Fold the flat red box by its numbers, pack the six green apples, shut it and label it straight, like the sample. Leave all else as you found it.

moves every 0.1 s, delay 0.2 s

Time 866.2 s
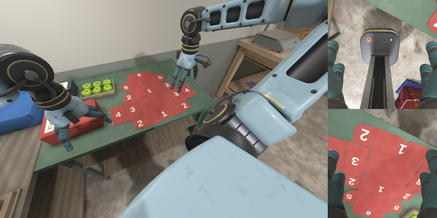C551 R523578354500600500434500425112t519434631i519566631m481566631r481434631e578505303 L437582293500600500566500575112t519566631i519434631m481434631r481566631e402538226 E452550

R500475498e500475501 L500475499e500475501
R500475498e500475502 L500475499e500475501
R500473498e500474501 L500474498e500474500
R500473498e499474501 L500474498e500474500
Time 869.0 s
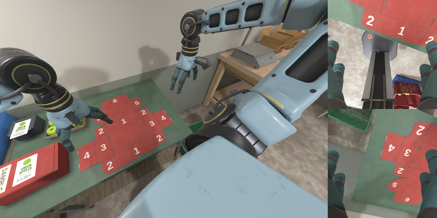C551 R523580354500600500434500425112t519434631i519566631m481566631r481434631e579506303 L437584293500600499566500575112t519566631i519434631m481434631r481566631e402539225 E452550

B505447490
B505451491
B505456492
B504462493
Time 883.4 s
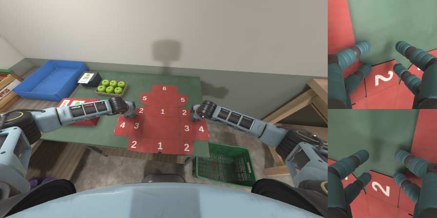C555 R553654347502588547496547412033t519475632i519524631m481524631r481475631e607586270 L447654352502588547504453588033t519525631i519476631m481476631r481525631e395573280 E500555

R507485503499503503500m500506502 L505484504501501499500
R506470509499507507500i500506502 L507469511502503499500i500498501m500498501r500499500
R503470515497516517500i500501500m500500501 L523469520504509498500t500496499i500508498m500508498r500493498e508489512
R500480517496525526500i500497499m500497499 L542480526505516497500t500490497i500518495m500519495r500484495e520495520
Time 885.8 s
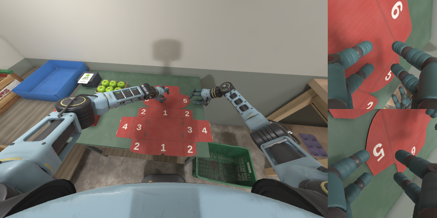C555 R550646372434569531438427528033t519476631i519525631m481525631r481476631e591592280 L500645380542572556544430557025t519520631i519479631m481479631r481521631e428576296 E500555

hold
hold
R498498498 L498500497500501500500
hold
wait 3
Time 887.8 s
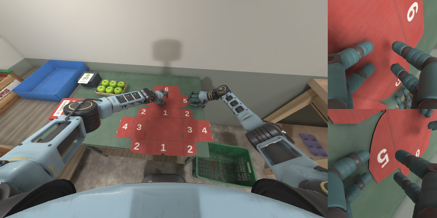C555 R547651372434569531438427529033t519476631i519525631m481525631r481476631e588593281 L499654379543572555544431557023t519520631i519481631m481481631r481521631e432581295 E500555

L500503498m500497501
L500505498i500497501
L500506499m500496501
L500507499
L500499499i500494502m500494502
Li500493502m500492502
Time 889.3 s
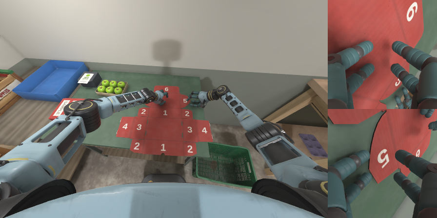C555 R547652373434569531438427529033t519476631i519525631m481525631r481476631e587593282 L499654380543572555544430556023t519520631i519481631m481481631r481521631e432581296 E500555

R493507504 L503507500i500490503m500490503
R489504503t500499500 Lm500489503
R487503503 Li500489503m500488503
R487503503t500497500r500498501 L504506500i500488503m500487503
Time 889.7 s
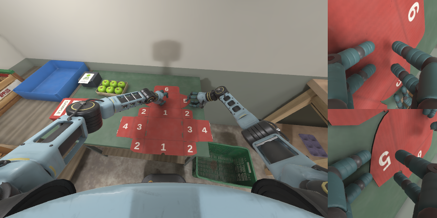C555 R545654374434569531438427529030t519478631i519525631m481525631r481477631e584593284 L499654380542572555545431557022t519520631i519482630m481483630r481521631e434581297 E500555

hold
Rt500497500 Li500487504m500486504
R490504501r500500502 L501507500
R491503501500499503500 Li500487504m500485504
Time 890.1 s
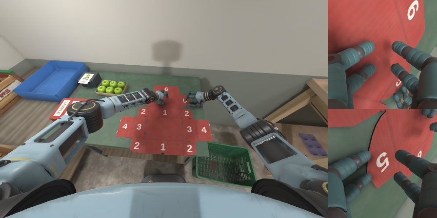C555 R543654375436570532437428529032t519477631i519525631m481525631r481475630e583593285 L499654381542572555545431556022t519520631i519482630m481482630r481521631e433581297 E500555

R491500500501499506500i500498500m500498500r500499502 Li500487503m500485503
R492497500503499509500t500505499i500491497m500490497r500507499 Li500486503
R492493500504498511500i500491498 Lm500484503
R492491500504498511500 Li500485503
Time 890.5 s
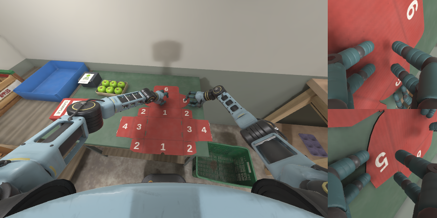C555 R543653375434568533439427529033t519475631i519524631m481524631r481472630e584594284 L499654381542572555545431556023t519520631i519481631m481482631r481521631e433581297 E500555

R492487500504499510500t500497501i500505501m500506501r500507500 Lm500483503
R491483500i500507502m500508502r500509500
R489480499501499504500r500511500 Li500484503m500482503
R488478500499499501500r500508500
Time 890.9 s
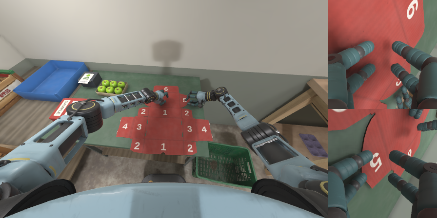C555 R543649374428560535446420525024t519478630i519519630m481519629r481468631e585595282 L499654381542572555545431556023t519520631i519481631m481482631r481521631e433581296 E500555

R486477501498499498500r500502500 Li500483503m500481503
R484478502498500496500r500499500
R482482502498500495500r500498500
R490491501497500494500 L501504498i500482502m500480502
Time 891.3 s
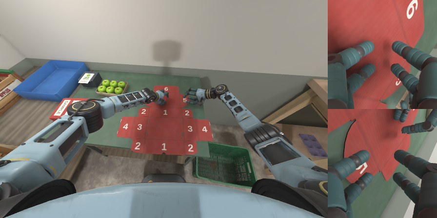C555 R539642374427560534446420525032t519476631i519524631m481524631r481478631e588594282 L500654381542572555544430556023t519520631i519481631m481482631r481521631e434581296 E500555

R508504501496500493500 L500495498
R522517499497500493500t500501500 L499488498m500480502
R528527497 L498484497
R522528497506498500500t500502499i500496499m500496499r500504499 L497484488498498500500
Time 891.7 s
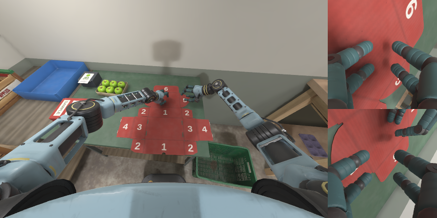C555 R537640374432566532440425528032t519476631i519524631m481524631r481476631e589592282 L500653380542572555544430557028t519520631i519477632m481477631r481521631e432580296 E500555

R511524499518496506500t500510497i500483495m500484495r500516495 L496486471495492502500i500499500m500494501
R503519501525496509500t500503499i500495499m500496499r500504499 L496489455493487503500i500511499m500510499
R500512502524497509500t500512497i500481493m500482494r500518494 L495490444492482504500i500514498m500515498
R500507501517499506500t500497502i500506502m500505502r500494502 L495491439492480505500m500515498e480503492
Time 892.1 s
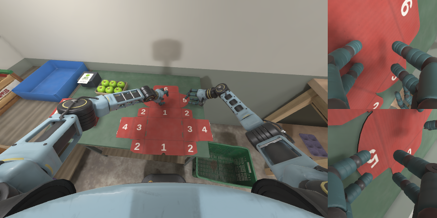C555 R544649374430561536441421518019t519481629i519516629m481517629r481483629e587596279 L499648374539575554543433561039t519520631i519465633m481463633r481521631e425578294 E500555

R499503500m500506503 L494493437494478504500i500507499e485505492
R499501499504500501500 L494496437497478503500m500505499
R499500499r500495502 L494499436500477502500
L494501436504477501500e500519490
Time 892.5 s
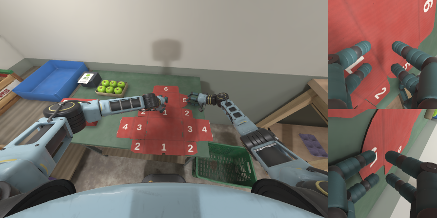C555 R544652375425548545447416502019t519481631i519516630m481517630r481483630e584598278 L497646354522580555530441575026t519520631i519478631m481477631r481521631e418580292 E500555

Rm500501500 L496503434508476500500e511504503
L496506434511477499500e526484518
L495507436513477499500e542476524
L493507444512479500500e546484519
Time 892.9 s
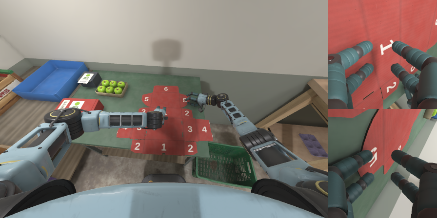C555 R544651375425548545447415501024t519479631i519520631m481520631r481480631e584599278 L495646333506577563509437577025t519520631i519479631m481479631r481521631e420582292 E500555

L493505457510483500500e540495510
L495503471507488500500e528502504
L497501484
hold
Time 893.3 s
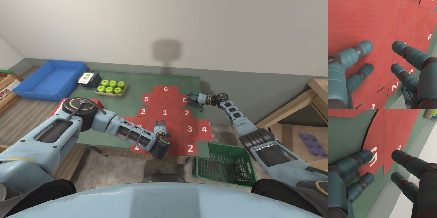C555 R543651375425548545447415501024t519479631i519520631m481521631r481480631e584599278 L493648315492568573492427568025t519520631i519479631m481479631r481521631e433579296 E500555

hold
hold
hold
hold
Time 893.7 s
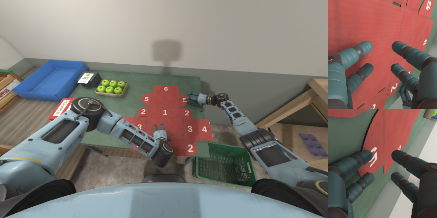C555 R544651375425548545447415501024t519479631i519520631m481521631r481480631e584598278 L493648313489567574490426566025t519520631i519479631m481479631r481521631e434579296 E500555

L499501499
L499501500
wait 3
R498497499492501497500t500498500i500502500m500502500r500498500 L501497519496507500500e495475509
R497495500483502493500t500497500i500504500m500503500r500496500 L502494539491514501500e486461512
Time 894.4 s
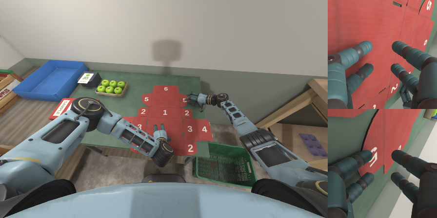C555 R544651375425548545447415502024t519479631i519520631m481521631r481480631e584598278 L493648313489567574490426566025t519520631i519479631m481479631r481521631e434579296 E500555

R499494500476502490500t500497500m500503500 L503492556487520501500e476454511
R502496498475503490500r500498500 L504491563486523501500e475458507
R508499495482502492500 L505491566487525500500e480464504
R512501493 L505491567490525499500e485470502
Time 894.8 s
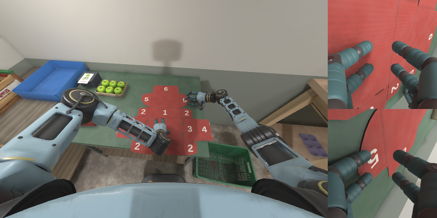C555 R543651375430561536441421518030t519477631i519523631m481523631r481476631e585593283 L494648326499574567502433574025t519520631i519479631m481479631r481521631e429566300 E500555

R510501494 L505492564494524498500e492481501
L504495561498522498500e502488502
L503498559502520497500e507496502
L502501558505519496500
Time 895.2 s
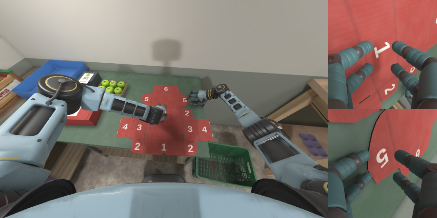C555 R547651374434569530437428528031t519476631i519524631m481524631r481476631e586591283 L496646348516581556524442578025t519520631i519479631m481479631r481521631e426558300 E500555

L502503556508519495500e512513501
R500499498 L502505554509518495500e516519500
R500499498 L501504545509515496500e518519500
L501504535508511496500e518518499
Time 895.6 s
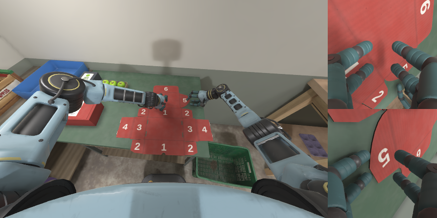C555 R547651373434569529437428528031t519476631i519524631m481524631r481476631e586592283 L498647368532578554538437568025t519520631i519479631m481479631r481521631e430560301 E500555

L501510521505507498500e516520497
L500518510e513526495
L499520502
L499517498
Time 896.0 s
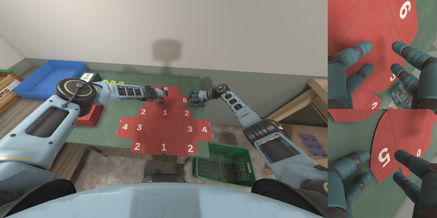C555 R547652373434569529437428528031t519476631i519524631m481524631r481476631e586591283 L498649379542572555543431558025t519520631i519479631m481479631r481521631e435567300 E500555

L499510498
hold
Lm500498501
Li500496501
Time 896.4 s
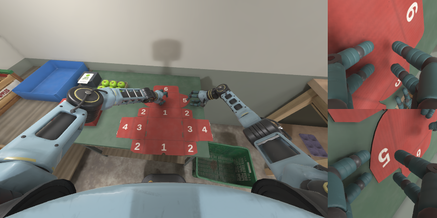C555 R547651374434569530437427528031t519476631i519524631m481524631r481476631e586592284 L498654380542572555544431557022t519520631i519482630m481482630r481521631e437571300 E500555

Lm500496502
Li500495501m500495502
Li500494501
R499500499 Li500493502m500494502
R498503500 L500504498m500493502
R497505500 L500507498i500493502e501511496
R496507501 Li500492502m500492502
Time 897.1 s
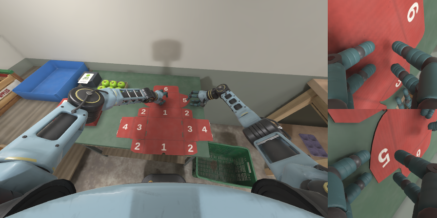C555 R547652374434569530437427528031t519476631i519524631m481524631r481476631e585591284 L498654381542572555544431557022t519520631i519482630m481482630r481521631e437571300 E500555

R495508502 L501507498m500491503
R492506503 Li500490503m500490503
R489504503 L502506498i500489503m500489503
R486503502r500498500 L503506498500500499500i500488503m500488503
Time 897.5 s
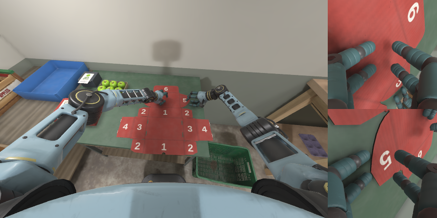C555 R546654375434569530437427528030t519477631i519524631m481524631r481477631e583591286 L499654381542572555544431557021t519520631i519483630m481483630r481521631e437573300 E500555

R485503502t500497501 Lm500487503
R485503502r500498501 Li500487503
Rr500499502 Li500486504m500486504
Rt500497500 L501507499m500486504
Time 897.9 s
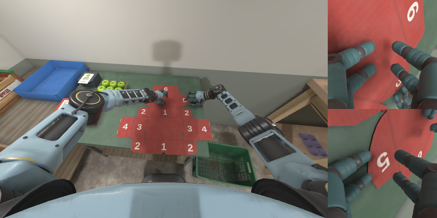C555 R543654376435569530436428528030t519477631i519524631m481524631r481476630e581591287 L498654382542572556544430557022t519520631i519482630m481483630r481521631e437573300 E500555

R490504500500499502500 Li500486504m500485504
R491501499501499505500t500497500r500501503 Li500486503m500485503
R491498499502499508500 Li500485503m500485503
R492495499503499511500t500500501i500498500m500498500r500500502 Lm500484503
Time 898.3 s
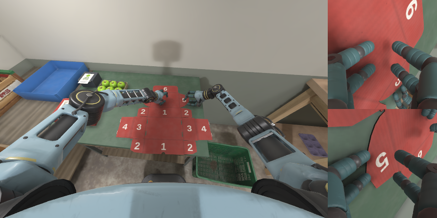C555 R542653377435570531436428528032t519476631i519524631m481524631r481474630e581591288 L498654382542572556544430557023t519520631i519482631m481482631r481521631e436573301 E500555

R492492498504499512500t500506499i500491498m500491498r500509499
R491489498504498511500r500511498 Li500484503m500483503
R490486498503498509500t500501500i500502500m500502500r500508499
R489481500501499505500r500511499 Li500483503m500482503
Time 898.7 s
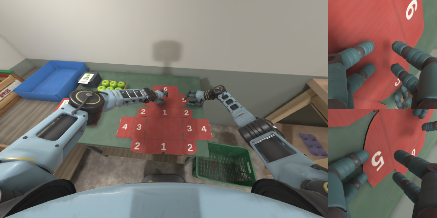C555 R542651376429562534443422525027t519477631i519520630m481520631r481468632e582593285 L498654382542572556544430557023t519520631i519482631m481482631r481521631e436573300 E500555

R488479500500499502500
R489478500498500498500t500498500r500502500
R486478501498500496500t500499500 Li500482502m500481502
R484481502498500495500r500499500
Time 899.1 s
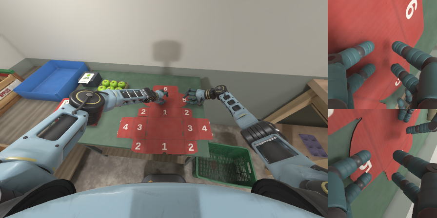C555 R539645375426558533447419524030t519477631i519523631m481523631r481477631e586593283 L499654382542572556543430557023t519520631i519481631m481482631r481521631e438573300 E500555

R486485502498500495500r500499500 L501507497i500481502m500480502
R501498501497500494500 L500499496
R517511500496500493500 L500491496
R526524498 L499486496m500481503
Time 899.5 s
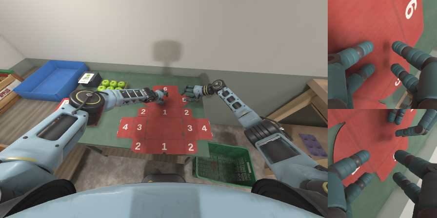C555 R535639376430563532442423526031t519476631i519524631m481524631r481477631e587591284 L499654382542572556543430557024t519520631i519480630m481480631r481521631e437572300 E500555

R525528497502499498500 L498484492499499500500i500486502m500485502
R515526499513497504500t500507498i500491498m500490497r500510497 L497487477496494502500i500493501m500492501
R506521501524496509500t500503500i500497500m500497500r500503500 L496489460494488503500i500507500m500503500
R501515501525497510500t500509497i500487496m500486496r500514496 L496490446492483504500i500514498m500513498
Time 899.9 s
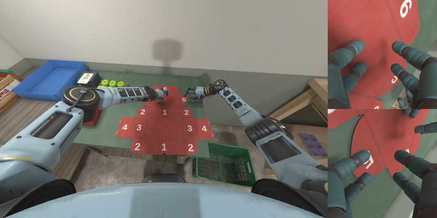C555 R542646375432567531438426526031t519476631i519524631m481523631r481476631e586592283 L498649380541572555543431558040t519520631i519464633m481464633r481521631e432568299 E500555

R500509501520498507500t500499501i500501501m500501501r500499501 L496489440492480504500i500514498m500515498
R500504500512499504500m500503501r500497501 L496491437493479504500i500510498m500512498
Rr500494502 L495494436496478504500
R499500499 L495498436499478503500e494509496
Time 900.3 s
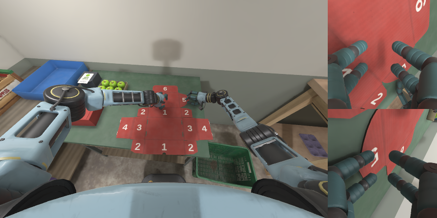C555 R543651376425550543446416503018t519482630i519516629m481515629r481485629e583597280 L497646362528579555533439571028t519520631i519476632m481474632r481521631e422567298 E500555

L496500435502477502500e501514496
L495503435506477500500m500501500e507521495
L496506434510477500500e514525495
L496507435512477499500e527521499
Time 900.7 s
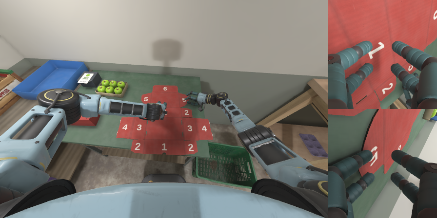C555 R543651376424548544447415500024t519479631i519520631m481520631r481480631e582597280 L496646341510580559516440578025t519520631i519479631m481478631r481521631e421572296 E500555

L496507437513477499500e538514503
L497506449511481499500e540508504
L497504463509486500500e534504503
L498502478e522501502
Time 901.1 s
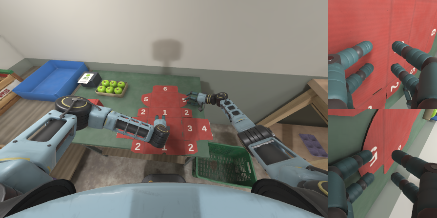C555 R543651377424548544447415501024t519479631i519520631m481520631r481480631e582597281 L494648320494571570495430571025t519520631i519479631m481479631r481521631e431577297 E500555

L498501489
hold
hold
hold
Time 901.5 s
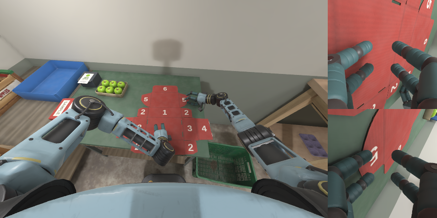C555 R543651377424548544447415501024t519479631i519520631m481520631r481480631e582597281 L493649314488567574489425566025t519520631i519479631m481479631r481521631e436578297 E500555

hold
R497497499492501496500t500498500i500502500m500502500r500498500 L501497518496507500500e495477508
R496495500483502493500t500497500i500504500m500504500r500496500 L502495539491514501500e486461512
R498495499477502490500m500503500 L502492557487520501500e477454511
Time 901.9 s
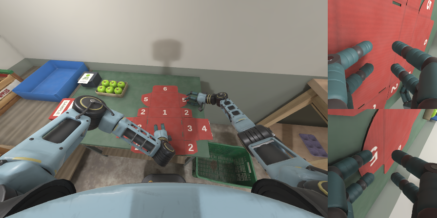C555 R543651377425549543446416503025t519479631i519520631m481521631r481480631e582596281 L493649315489568573490426567025t519520631i519479631m481479631r481521631e436576298 E500555

R502496498476503489500 L503491563486523501500e474457507
R508499496483502492500 L503491566487525500500e477465503
R511501494491501495500 L504492566490525499500e483472501
R510501494 L503493565494523498500e490481500
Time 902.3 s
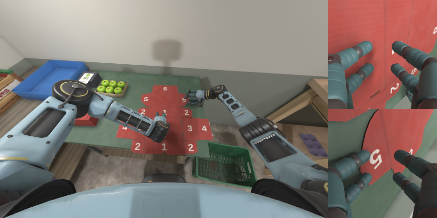C555 R543651376432567530438426525031t519476631i519524631m481524631r481476631e583590286 L495647335504578562509438578025t519520631i519479631m481479631r481521631e429562300 E500555

R505500495 L502495562498522497500e498488501
L501498559502520497500e504495501
L501501557505520496500e507507501
L501503556508519496500e509518500
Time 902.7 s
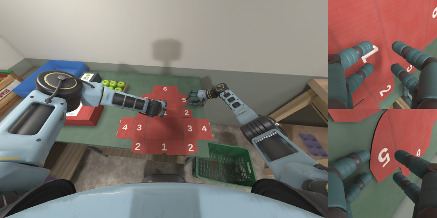C555 R546652375433569529437427527031t519476631i519524631m481524631r481476631e584590286 L496646356521581555528441576025t519520631i519479631m481479631r481521631e428557301 E500555

L500505554509518495500e510524498
L499504546509515496500e513522498
L499504535508511496500e516519499
L500511521e515521497
